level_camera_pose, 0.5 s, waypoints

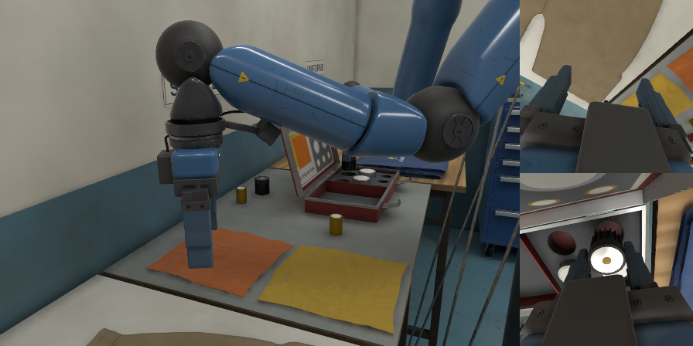R 305 356 1395, 0 100 0, 45 0 89, 49. L -78 223 474, 0 100 0, -6 0 100, 94. Base. Camera 457, -1 28 96, 100 3 0
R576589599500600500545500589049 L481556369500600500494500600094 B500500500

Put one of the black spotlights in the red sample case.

R577591600500600500545500589043 L480556368
